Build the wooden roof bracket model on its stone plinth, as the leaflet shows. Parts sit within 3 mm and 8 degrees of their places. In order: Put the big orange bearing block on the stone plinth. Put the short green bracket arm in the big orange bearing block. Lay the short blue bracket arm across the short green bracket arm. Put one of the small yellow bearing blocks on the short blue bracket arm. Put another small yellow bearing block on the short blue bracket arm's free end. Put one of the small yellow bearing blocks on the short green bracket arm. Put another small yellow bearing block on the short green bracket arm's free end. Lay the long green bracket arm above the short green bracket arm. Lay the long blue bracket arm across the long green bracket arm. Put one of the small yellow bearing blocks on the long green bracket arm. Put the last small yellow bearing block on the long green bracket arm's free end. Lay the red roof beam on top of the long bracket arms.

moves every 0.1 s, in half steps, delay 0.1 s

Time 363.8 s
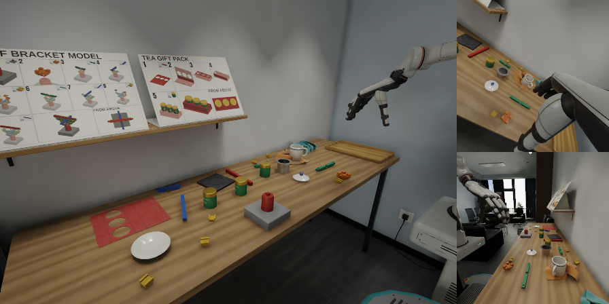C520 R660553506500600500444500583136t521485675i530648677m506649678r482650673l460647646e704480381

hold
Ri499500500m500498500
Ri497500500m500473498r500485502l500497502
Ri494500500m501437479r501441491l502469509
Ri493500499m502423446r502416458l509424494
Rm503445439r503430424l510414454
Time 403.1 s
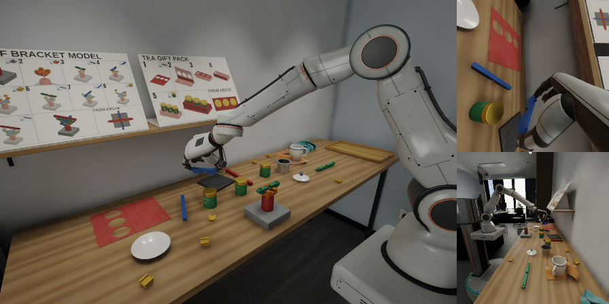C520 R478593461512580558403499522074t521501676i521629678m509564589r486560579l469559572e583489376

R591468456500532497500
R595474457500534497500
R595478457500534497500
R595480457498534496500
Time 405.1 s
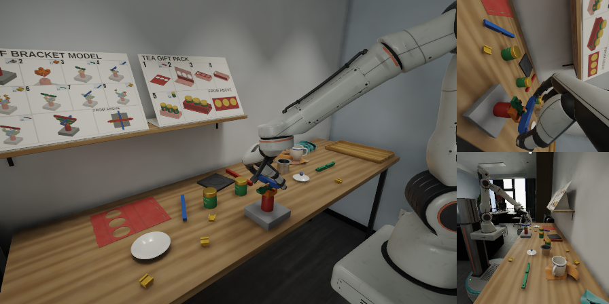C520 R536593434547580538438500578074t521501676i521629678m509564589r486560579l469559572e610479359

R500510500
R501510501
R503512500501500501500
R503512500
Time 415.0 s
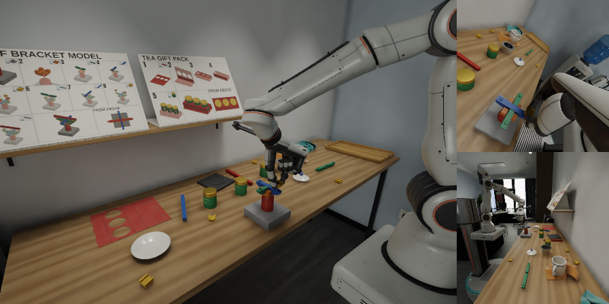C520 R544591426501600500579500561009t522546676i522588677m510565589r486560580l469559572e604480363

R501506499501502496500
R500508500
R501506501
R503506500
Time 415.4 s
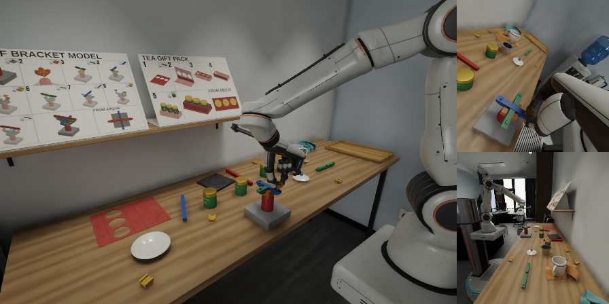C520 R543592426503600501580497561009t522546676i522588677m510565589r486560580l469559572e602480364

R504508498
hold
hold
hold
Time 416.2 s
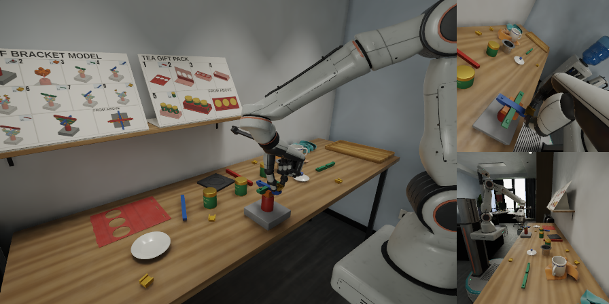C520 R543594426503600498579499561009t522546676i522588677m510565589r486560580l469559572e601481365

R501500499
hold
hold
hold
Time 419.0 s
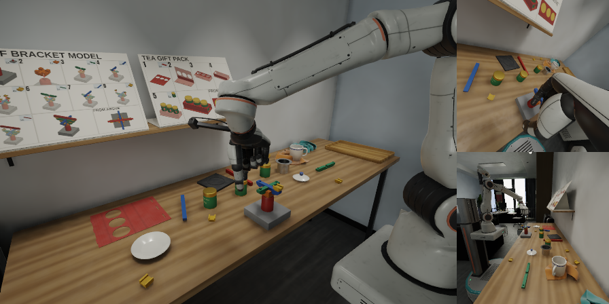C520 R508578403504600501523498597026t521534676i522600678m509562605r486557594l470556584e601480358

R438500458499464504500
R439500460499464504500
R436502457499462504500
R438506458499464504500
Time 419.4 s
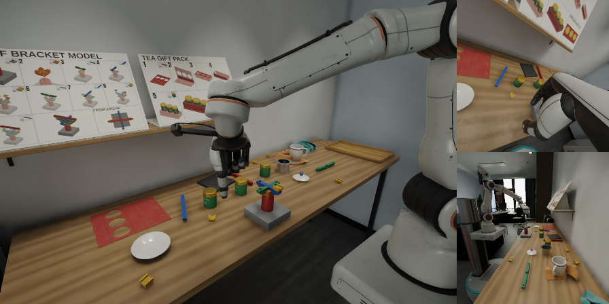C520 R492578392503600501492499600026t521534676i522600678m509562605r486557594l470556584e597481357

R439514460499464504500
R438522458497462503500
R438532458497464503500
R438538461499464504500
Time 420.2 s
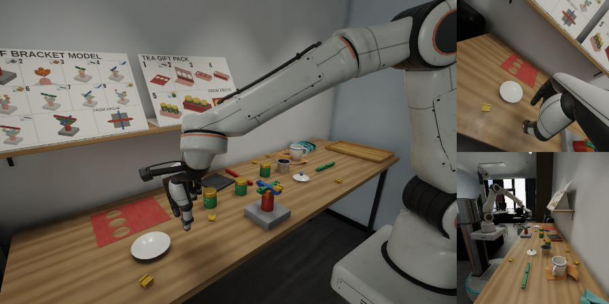C520 R464595374502600502441500581026t521534676i522600678m509562605r486557594l470556584e581487354

R439572460496464504500
R441574461499464504500
R444572461499466504500
R448568465497470506500
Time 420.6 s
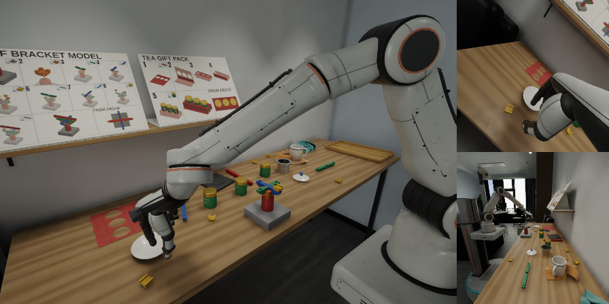C520 R450611364502600501421501562026t521534676i522600678m509562605r486557594l470556584e568494353

R462560476496478504500
R478544485497486503500
R490524493
hold
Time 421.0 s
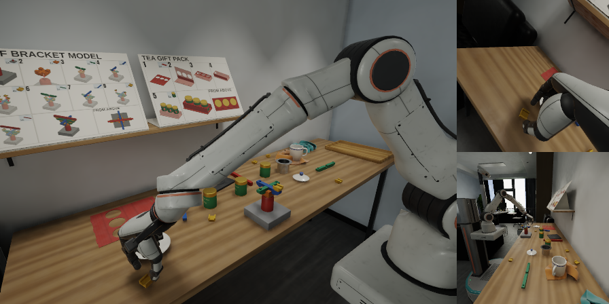C520 R444621360501600500414501551026t521534676i522600678m509562605r486557594l470556584e561500353

hold
hold
R503512503500500503500
R503524503499500504500
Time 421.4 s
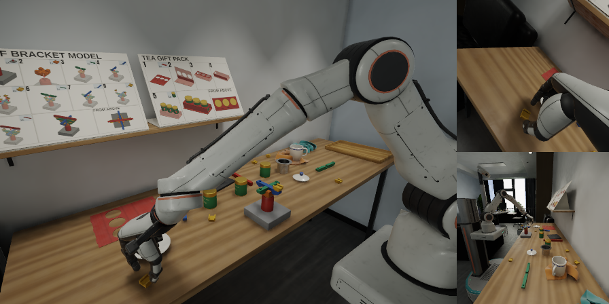C520 R444622361500600500414500552026t521534676i522600678m509562605r486557594l470556584e561500353

R503530503
R504526501t501502500i500498500
R503516500t501504500i500496500
R501506501t500504500i500496500
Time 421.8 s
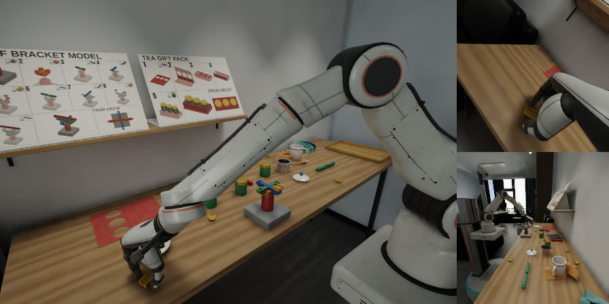C520 R444628361499600499414499552023t522536676i522599678m509562605r486557594l470556584e559502353

Rt500503500i500495500
R503498500t500503500i500495500
Rt500503500
Rt500503500i500495500
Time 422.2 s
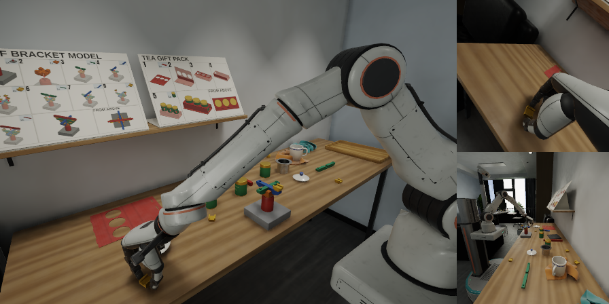C520 R444628361499600499414499552017t522539676i522593678m509562605r486557594l470556584e559502353

Rt500503500i500495500
Rt500504500i500495500
Ri500494500
Rt499504500i500494500
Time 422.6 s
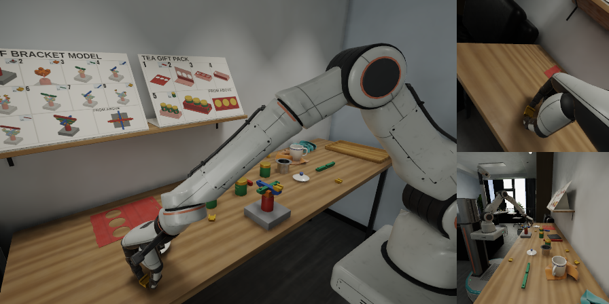C520 R444628361499600499414499552011t522543676i522588679m509562605r486557594l470556584e559502353

R503496500t499500500i500498499
R503484500t500505499i500495498m500500499r500500498l500500499
R501470499t501510497i501491496m500499495r500500496l501500496
R500462500t502513497i502489497r500500496
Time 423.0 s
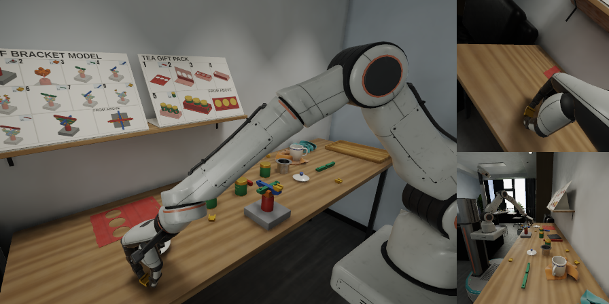C520 R444625361498600499414499552010t521543677i522586678m509562604r486557592l470556583e560500353

R503464500m500500495r500500496l501501496
R503476500i502489497m500500495r500500496l501501496
Rt501512497r500500496
Rm500500496r500501496l500501497
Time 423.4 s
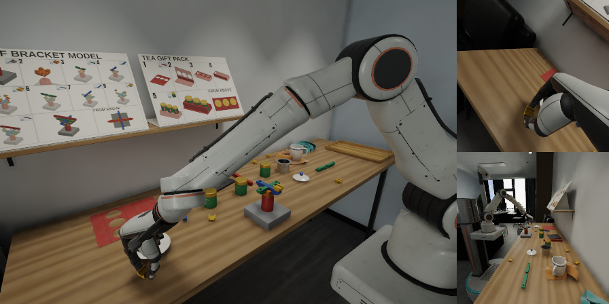C520 R444620361498600499414499552009t522544676i523586678m509562597r486557587l470557578e563499353

Rm500500496r500501496l500501497
R504496504
R520482519500494500500m500500496r499501496l500501497
R538468536500486500500
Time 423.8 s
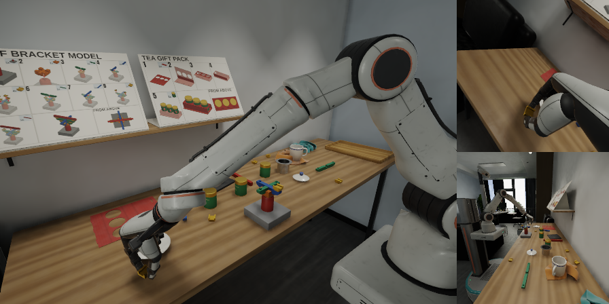C520 R446619362499600500413499550009t522544676i523586678m509562593r486558582l470558574e564497354

R554454551500478500500m500501497r499502498l500501498
R563450559500474500500
R557454553497478500500m500502498r500502499l500501499
R547464544499482499500
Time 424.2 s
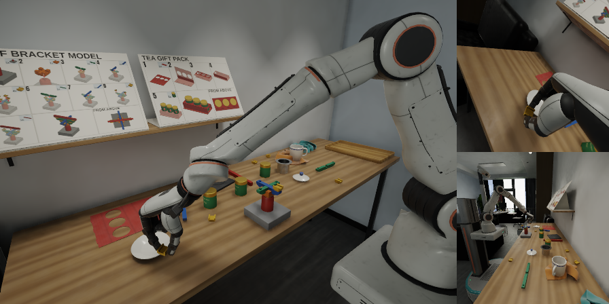C520 R458610374498600499406499535009t522544676i523586678m509563590r486559580l469559572e578489360

R542468540499484499500t502512497r500502499
R542468540499484499500
R544468541499484499500
R541472538499484499500
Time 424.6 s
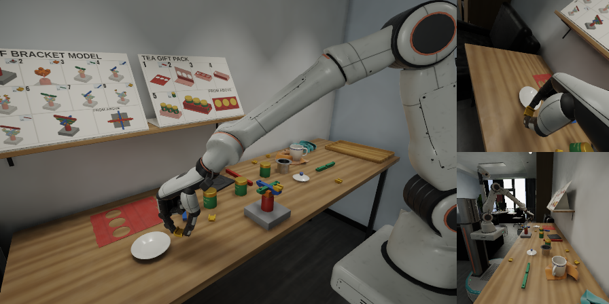C520 R465604381498600499403499524010t522544676i523586678m509564589r486561580l469560572e585485362

R542470540499484499500
R547468544499482499500
R550468546501480499500
R554468551501480499500
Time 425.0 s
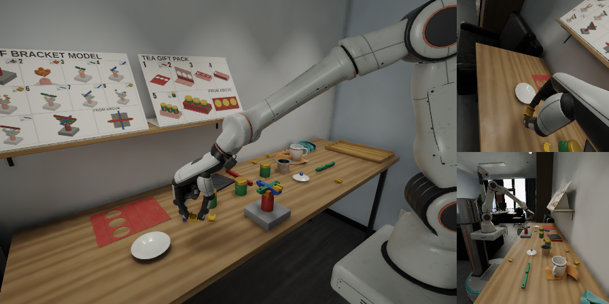C520 R476597392499600499400499509010t522544676i523586678m509564589r486561580l469560572e596482365

R561464557499476499500
R572462567499472499500
R576464571499470499500
R576468571498470496500
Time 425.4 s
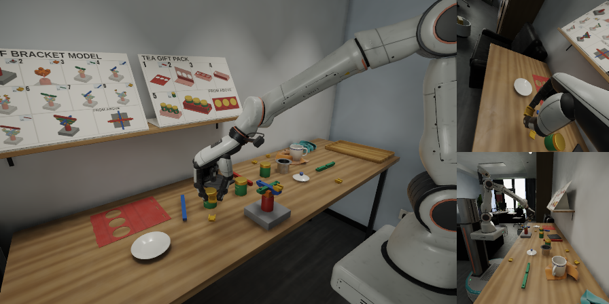C520 R490589406498600499401497489010t522544676i523586678m509564589r486561580l469560572e603480366

R577474572498470496500
R577478572498470496500
R580484575498470496500
R579490574498470496500
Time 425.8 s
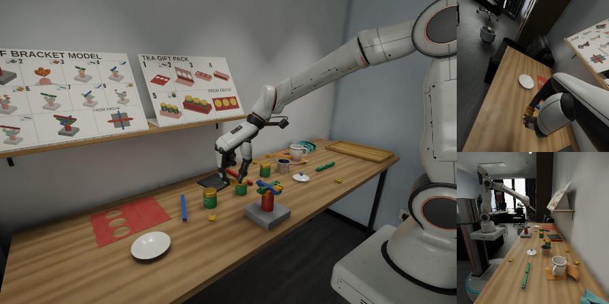C520 R507583422498600498406497466010t522544676i523586678m509564589r486561580l469560572e605481371

R582498577500468494500
R579508574498468493500
R576520571498470493500
R566530562498476496500
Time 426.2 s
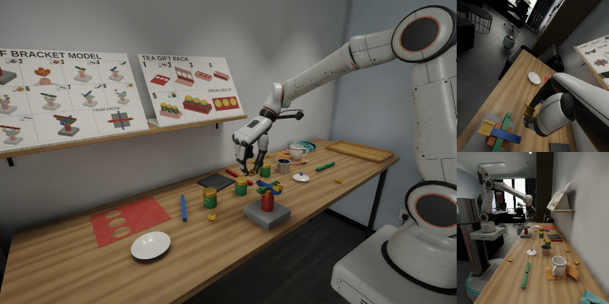C520 R523585438498600498416498445010t522544676i523586678m509564589r486561580l469560572e602484381

R544536541498484496500
R523532519500492494500
R511518505
R506504500
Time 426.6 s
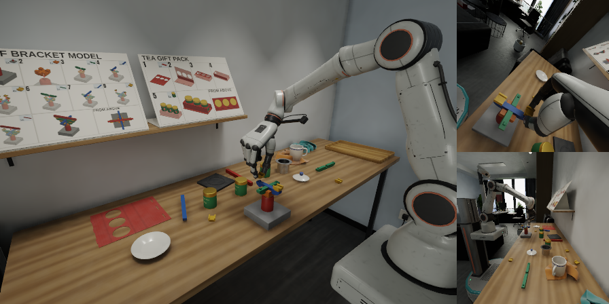C520 R529591444500600497421498439010t522544676i523586678m509564589r486561580l469560572e600486388

hold
hold
R503502500500496500500
R500506500500494500500
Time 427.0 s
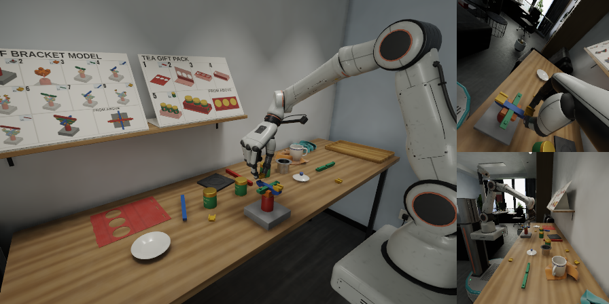C520 R529591443500600497422499438010t522544676i523586678m509564589r486561580l469560572e600487388

R500508500
R501506499
R504506498
R504506498
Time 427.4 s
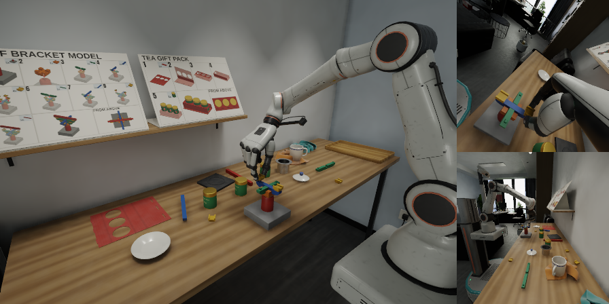C520 R529593444501600497423499437010t522544676i523586678m509564589r486561580l469560572e599487389

R503504500
hold
R501498499
hold
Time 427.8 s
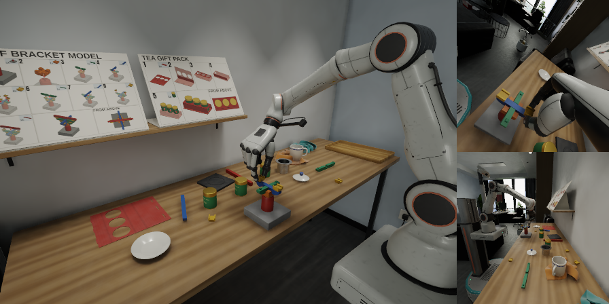C520 R529594444501600497423499437010t522544676i523586678m509564589r486561580l469560572e599487390

hold
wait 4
R503500497499500504500
R504502498497500506500
hold
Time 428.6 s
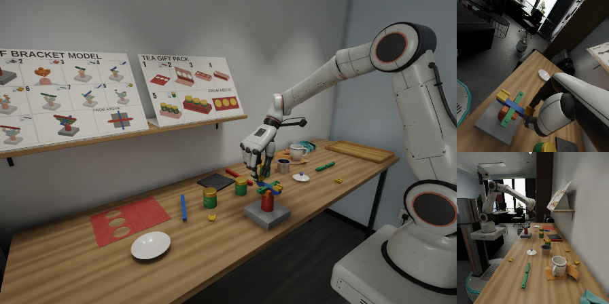C520 R529594443499600497423497437010t522544676i523586678m509564589r486561580l469560572e600487390

R501500499
hold
hold
Rt501509498i501492498
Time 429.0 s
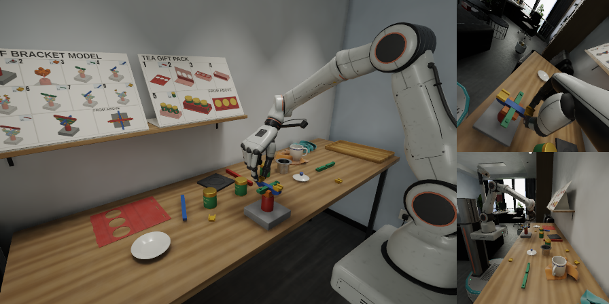C520 R529594443498600496423496437010t522544676i523586678m509564589r486561580l469560572e600487390

R501496499t500503499i500497499
Rt500499500i500501500
Rt500499500i500501500
Rt500498500i500502500
Rt500498500i500502500
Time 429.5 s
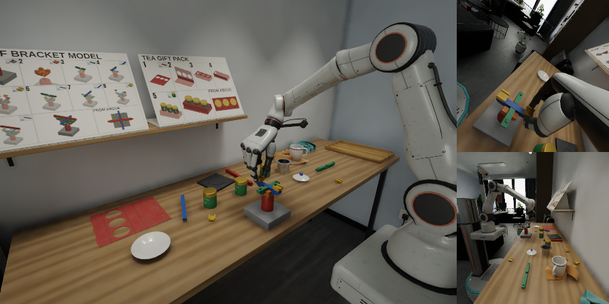C520 R529594443498600496423496437013t522542677i523588678m509564589r486561580l469560572e600487390

Rt500494500i499507500m500499502r500499502l500499502
Rt500494500i499508500m500501505r500500505
Rt500496500m500500507r500498505l501497507
Rm500496508r500495506l502496506
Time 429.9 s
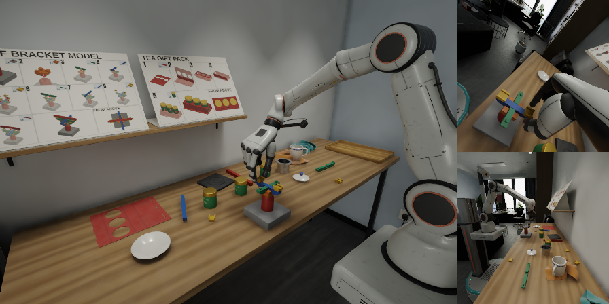C520 R529594443498600496423496437023t522536677i522596678m509564594r486560584l469558575e600487390

R503496500m499498509r500496506l501498507
R503480500r500498505l501499505
R500462497501502501500m500502505l500501504
R480454489507510507500m500500503r500500503l501500503
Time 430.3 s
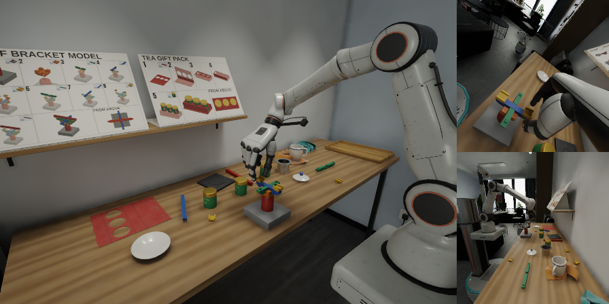C520 R529591444498600496422496437023t522536677i522598678m509562602r486556590l470555582e600487390

R460458479515518511500t500497500i500502500m500500503
R448460473520524511500r500501502
R443462474523528513500r500501502
R441468472523528513500
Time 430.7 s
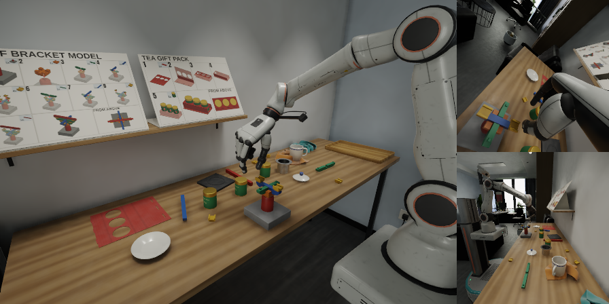C520 R517581440491599511413497451026t521533677i522599678m509562605r486557593l470555585e606481375

R442476471524528512500
R440486471526528510500
R440494471527528509500
R447498475526524508500
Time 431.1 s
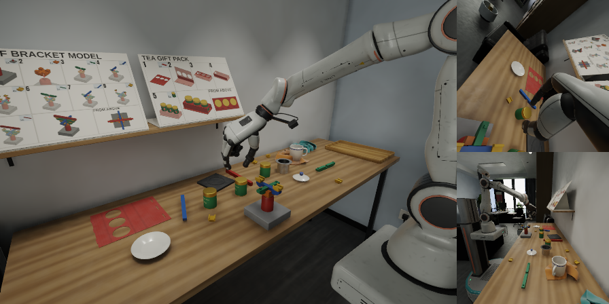C520 R504578435490595531404500471027t521533677i522599678m509562606r486557594l470555585e611479364

R450498478523522508500
R457498482520518508500
R470500485514512505500
R478502488511508502500
